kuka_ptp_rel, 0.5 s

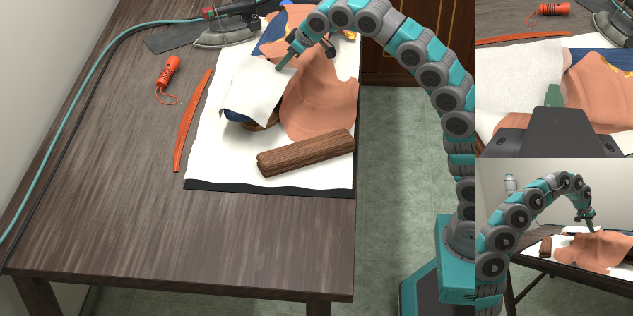R joints 21 7 1 11 0 27 -5, 635 -235 908, 55 -18 -82, -31 -95 1, 0. Torso joints 206. Camera 426 1395 2047, 16 -72 -67, -99 -15 -7

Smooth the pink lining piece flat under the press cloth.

PTP_REL {A1 0.18, A2 -1.28, A3 0.17, A4 1.47, A5 -0.25, A6 -0.68, A7 -0.26}
